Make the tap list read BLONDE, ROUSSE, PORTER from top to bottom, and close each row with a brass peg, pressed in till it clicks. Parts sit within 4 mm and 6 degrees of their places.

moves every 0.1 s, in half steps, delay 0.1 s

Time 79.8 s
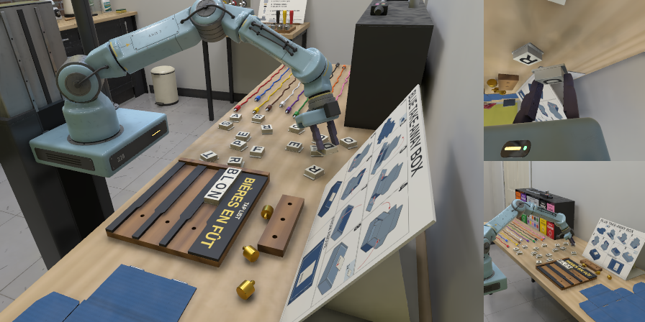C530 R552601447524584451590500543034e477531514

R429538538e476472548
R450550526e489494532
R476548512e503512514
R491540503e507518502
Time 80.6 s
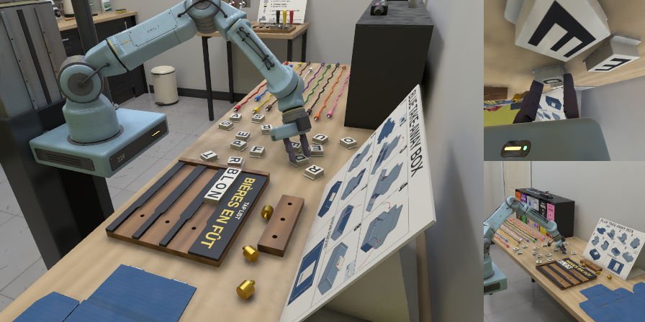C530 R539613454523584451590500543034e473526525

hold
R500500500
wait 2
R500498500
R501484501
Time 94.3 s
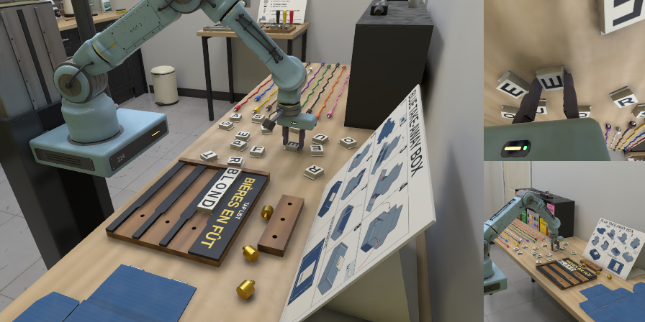C530 R529614476500600500412500547035e467510486

hold
hold
hold
R500480500
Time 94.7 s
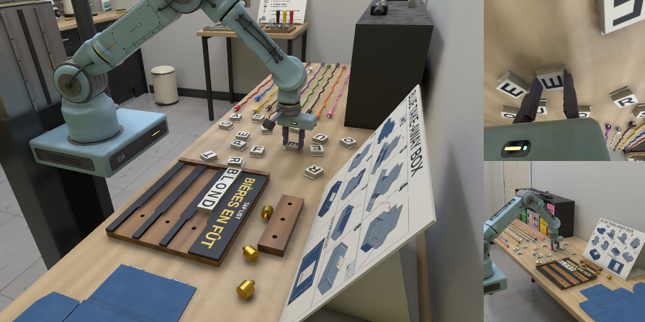C530 R529614476500600500412500547035e467510486

R496458493
R481448468
R463450441500498500500
R449464421
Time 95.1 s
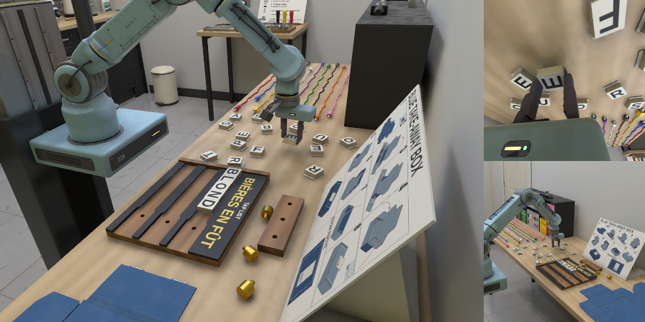C530 R526605472500600500412500547035e464505485

R444480413500498500500
R442494408500496500500
R444500410
R441502410500498500500
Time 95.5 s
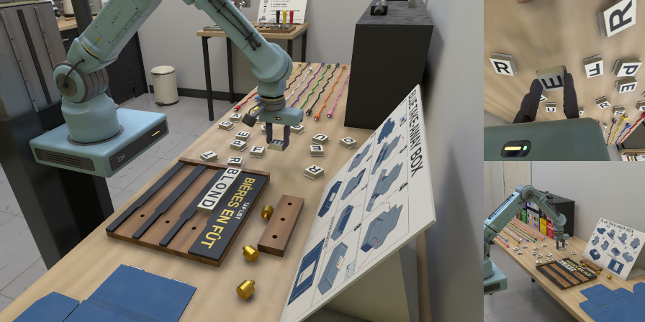C530 R514601453500600500411500545035e455498474

R441500410
R444498410500498500500
R444500410499496501500e471496456
R444500410e471498456
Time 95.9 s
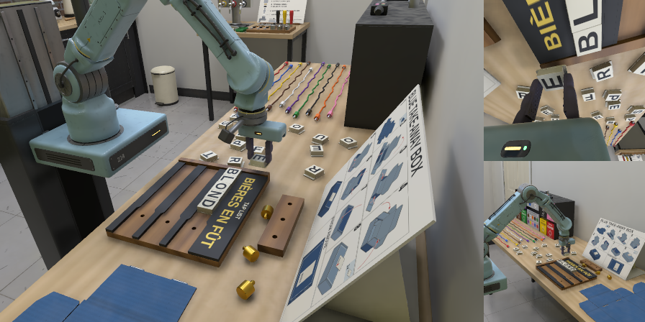C530 R500601430500600500410500543035e446495460

R442500411500498500500e468500453
R442500408
R444500410500498500500
R444500410500496500500
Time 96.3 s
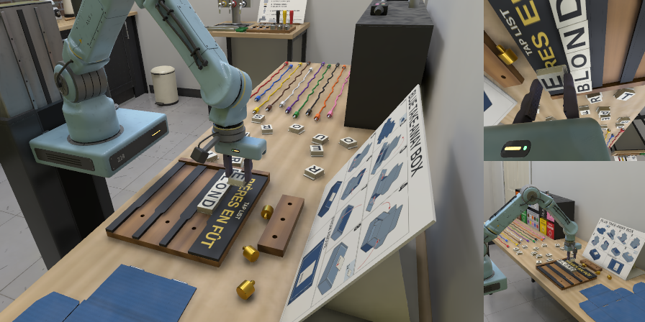C530 R487601411500600500409500542035e439496449

R442500411
R442500411500498500500
R442500411
R442500408500498500500
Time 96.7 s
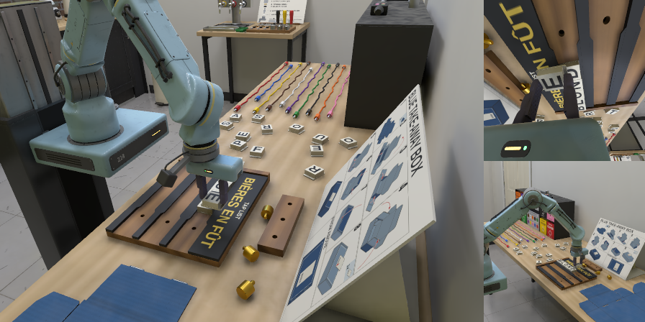C530 R474601391500600500408500540035e431499438

R444502410500498500500
R445506411500498500500
R448512417500498500500
R460520436500498500500
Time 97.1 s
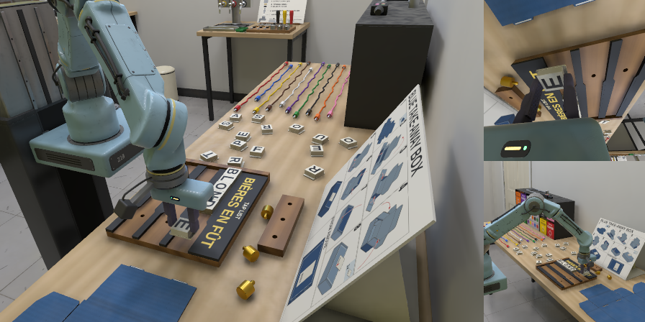C530 R462603372500600500408500538035e424505427

R473526457499498501500
R485522478
R495510491
R499504499
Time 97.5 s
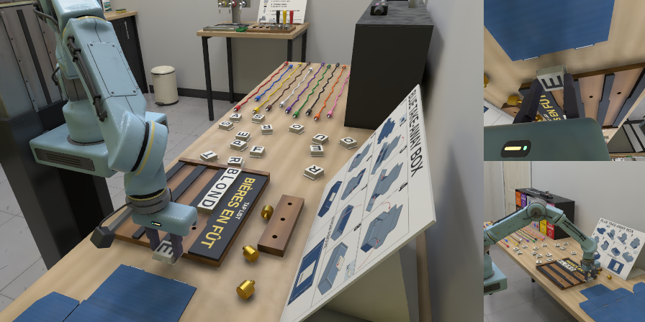C530 R458607366500600500407500537035e422509424

hold
hold
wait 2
R503506506
R507512513
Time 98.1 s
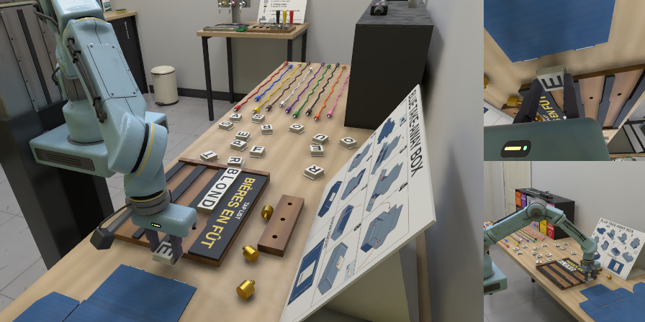C530 R458607366500600500407500538035e422509423

R512512527
R516506540e518484522
R523506558
R528508570500502500500
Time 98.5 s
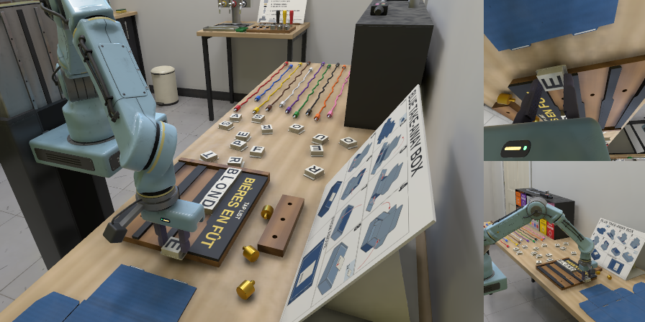C530 R461610375500600500407500537035e426507427

R528506570
R526506567
R524506563
R522506554
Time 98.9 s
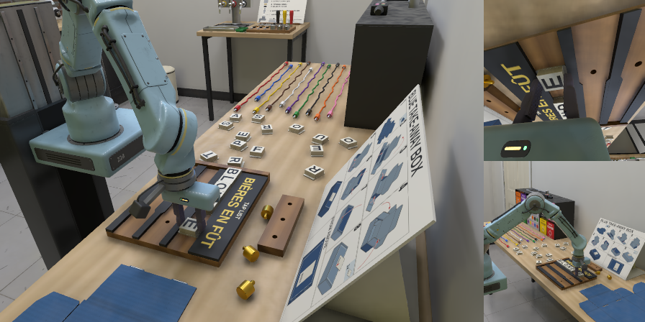C530 R467610388500600500408500538035e429502433

R516506537
R508504520
R503504509
R500502503500500500510
